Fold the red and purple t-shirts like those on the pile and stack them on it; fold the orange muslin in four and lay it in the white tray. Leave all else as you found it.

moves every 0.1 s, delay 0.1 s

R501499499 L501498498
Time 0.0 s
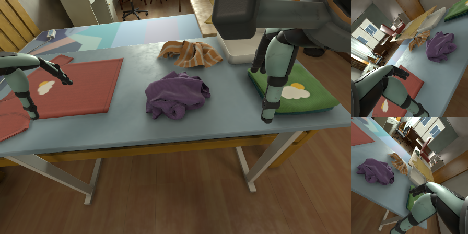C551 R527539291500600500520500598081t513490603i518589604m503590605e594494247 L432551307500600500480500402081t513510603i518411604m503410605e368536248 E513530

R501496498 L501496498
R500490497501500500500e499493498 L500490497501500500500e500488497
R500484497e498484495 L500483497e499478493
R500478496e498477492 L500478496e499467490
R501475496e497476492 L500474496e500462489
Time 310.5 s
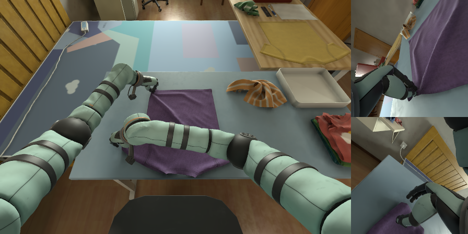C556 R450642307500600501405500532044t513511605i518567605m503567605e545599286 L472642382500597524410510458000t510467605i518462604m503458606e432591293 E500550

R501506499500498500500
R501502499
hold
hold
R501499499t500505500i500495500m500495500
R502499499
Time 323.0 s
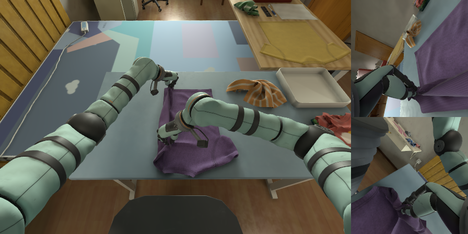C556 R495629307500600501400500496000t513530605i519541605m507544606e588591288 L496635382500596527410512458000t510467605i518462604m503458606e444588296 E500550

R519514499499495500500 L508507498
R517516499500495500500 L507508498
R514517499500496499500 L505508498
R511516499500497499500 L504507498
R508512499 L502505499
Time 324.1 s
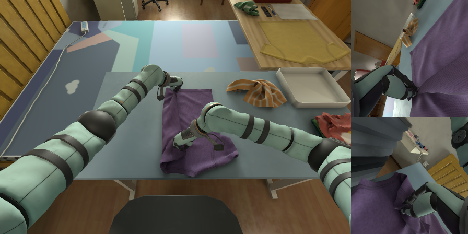C556 R506640306500600500401500487000t513530605i519541605m507544606e594594281 L500641382500596527410512459000t510467605i518462604m503458606e450586296 E500550

hold
R499498499
hold
L498498498
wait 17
R502500500t503533484i496479489e500503497 L503498498t506469484i497517490
R505500500t502522491i498489495m497495496 L506499497501500500500t505480491i498507496m501504496
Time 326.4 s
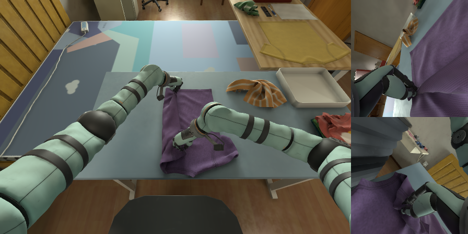C556 R506640306500600500401500487000t513530605i519541605m507544606e594594281 L499641382500596527410512459000t510467605i518462604m503458606e450586296 E500550

R507500500t500502498i499508501m497507499 L506499497502500500500t503501498i500488502m500489500
R507500500t499489499i500517500m497515499 L505499498t503514499i501480501m500484499
R507500500t499486499i498520499m498515499 L505498498t505517500i502480501m500486499
R507500500t500485500i498517499m498514500 L505499498501499500500t503516500i502483499m500489499
R507499500t500493500i499507500m499506500 L505499498t501507501i501493500m500495500
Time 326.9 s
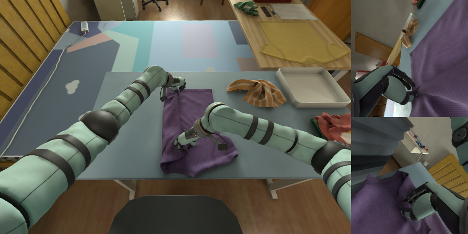C556 R510641307500600500401500486023t512521604i518557605m504557605e597594279 L503642382500596529410513459023t512478604i517443605m503443605e452586296 E500550

R507499500t500498500m500502500 L504498497t500502500i500498500
R506499499t500501500 L504498497501499499500
R506499499i500499500 L504499498t500499500
R507499500 L504498498
R507500500 L503498498
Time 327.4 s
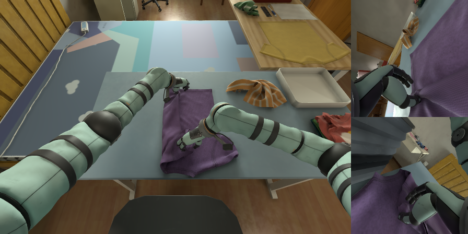C556 R514642307500600500401500487031t513518604i518561605m503561605e600593278 L506642382500595530411514457031t513483604i518439605m503439605e454586296 E500550

R507500500 L503498498501500500500
R507499500 L504498498501499500500
R507499499 L503498497
R507499499 L502498498
R507499500 L502498498501500499500
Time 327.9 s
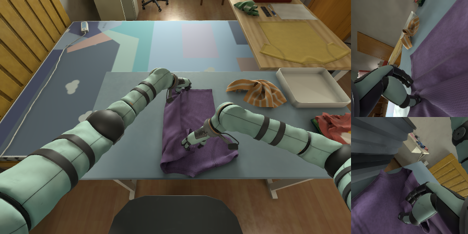C556 R518642308500600500401500487031t513518604i518561605m503561605e603592276 L508643381500595531411514457031t513482604i517439605m503439605e456585296 E500550

R507499500 L502498498501499499500
R507499499 L501499498
R506498499 L501498498t500499500
R503498499 L501498497501500500500
L500498497
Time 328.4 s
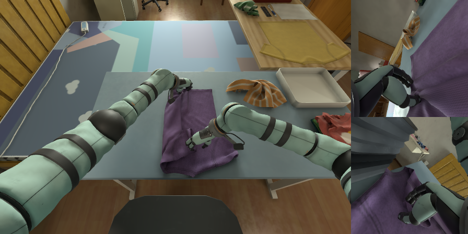C556 R522642308500600500401500487031t513518604i518561605m503561605e605591275 L509643382500595532411515456030t513482604i517439605m503439605e457585296 E500550

hold
hold
hold
R501493500t500498500i500502500m500502500
R503486500500502500500t500497500i500503500 L498498498
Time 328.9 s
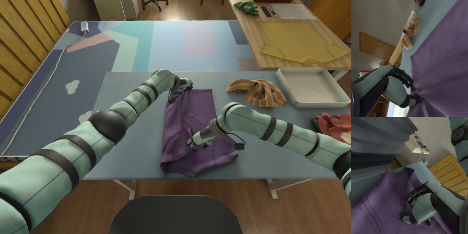C556 R522641308500600500401500487031t513518604i518561605m503561605e605590275 L510643382500595533411515456030t512482604i517439605m503439605e456585296 E500550

R504480500500503500500
R506477501500504500500i500501500m500501500
R510477506501507500500 L498498498
R514478512502509500500 L497498498t501500500
R516481520502509500500 L496498498
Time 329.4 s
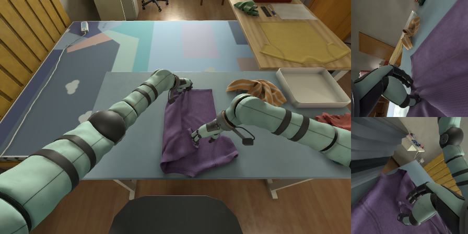C556 R527630311500600502400500498036t513515604i518564605m503563605e611583275 L509643382500595533411515456030t513481604i517439605m503439605e456586296 E500550

R517483528502510501500 L496497498t501501500
R517486533502510501500 L496497498t500501500
R516489535502510500500 L496498498
R514492535502509499500
R511496533503508499500 L497498498
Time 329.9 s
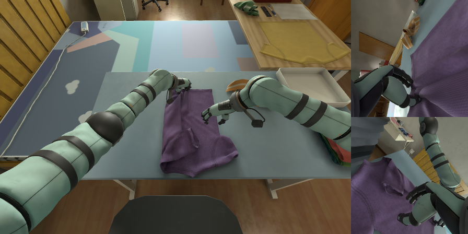C556 R536624330500600505401499516036t513515604i518564605m503563605e613578277 L507643382500595533411515456030t513482604i517439605m503439605e454587295 E500550

R509498532504508500500 L497498498
R508499533504508500500 L497498497
R507500534504507499500 L497498497t499500500
R506500535504507499500 L496498498
R505501535504507499500
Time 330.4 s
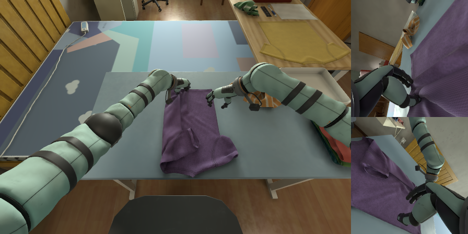C556 R541624349501599510404498529036t513515604i518564605m503563605e607578282 L506643381500595533411515456030t513482604i517439605m503439605e453587295 E500550

R504502535504507499500 L497497498
R503503533504508500500 L497497498
R502503532504508500500 L496498498
R501507531505506499500
R500511529505505499500 L497497498
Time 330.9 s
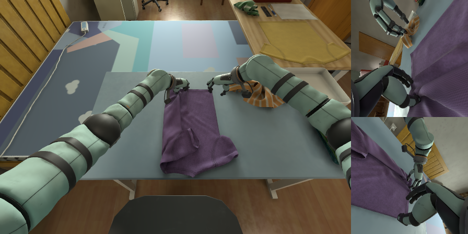C556 R543627368503599516409496541036t513515604i518564605m503563605e598580289 L505643381500595533411515456030t512482604i517439605m503439605e452588295 E500550

R500514525504504499500 L497498498
R499515521504503499500 L497498498
R499513515503503499500
R499509510502502499500 L498498497
R498504504
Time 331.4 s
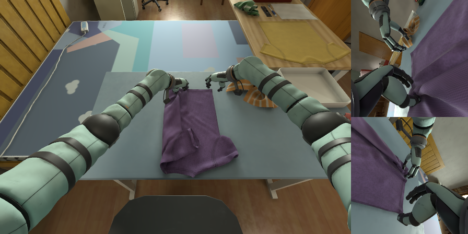C556 R544635379505598520412495546036t513515604i518564605m503563605e588582293 L504643381500595533411515456030t512482604i517439605m503439605e451588294 E500550

hold
R499499498
hold
hold
R499500499
R499502499
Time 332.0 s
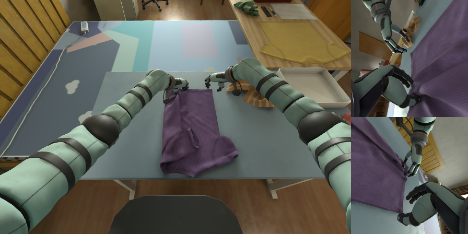C556 R543636379505598521412495546036t513515604i518564605m503563605e587583293 L504643381500595533411515456030t512482604i517439605m503439605e451589294 E500550

R499505499
R500507499
R500509499
R499510499
R499509499
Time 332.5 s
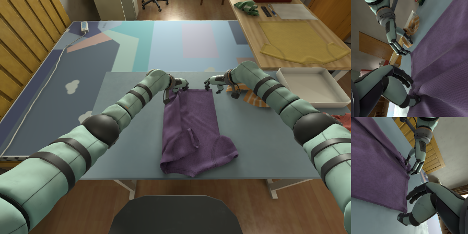C556 R544641380505598520412495546036t513515604i518564605m503563605e584585293 L504643381500595533411515456030t512482604i517439605m503439605e451589294 E500550

R499507499
R499505499
R499503499
R499501499
hold
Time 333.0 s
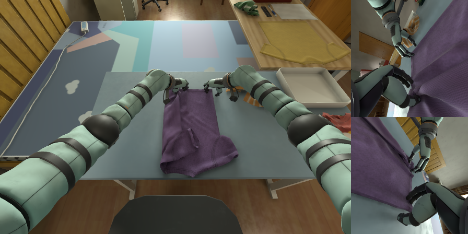C556 R543644380505598521412495546036t513515604i518563605m503563605e582586294 L504643381500595533411515456030t512482604i517439605m503439605e451589294 E500550

hold
Rt500505500i500495500m500495500 L498498498
R498498499 L497497498
Rt500505500i500495500 L496497498
R498498499t500504500i500495500m500495500 L496498498
Rt500504500i500495500m500495500 L496498498
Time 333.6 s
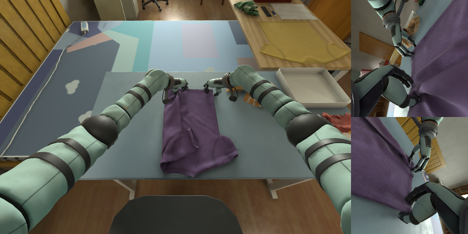C556 R543644380505598521412495546026t513520604i518558605m503558605e582586294 L503643381500595533411515456030t512482604i517439605m503439605e450589294 E500550

R498499499t500504500i500494500 L496498498
Rt500504500i500494500m500495500 L496498499
Rt500504500i500494500m500495500 L496497499
R499499499t500504500i500494500m500495500 L496497498
R498499499t500504500i500493500m500495500 L496498498
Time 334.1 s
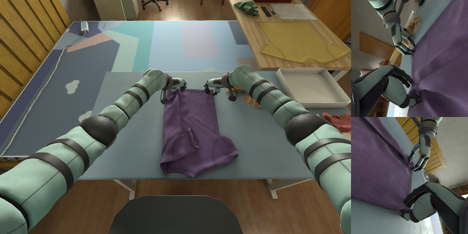C556 R542644380505598521412495546013t513525604i517551606m503551605e581586294 L502642381500594533411515456030t512482604i517439605m503439605e449590294 E500550

Rt500504500i500493499m500495500 L497499498
R499499499t500505500i500493499m500495500 L497498498
Rt500505500i500493499m500495500 L498498498
Rt500505500m500495500
Rt500505500i500494499m500495500
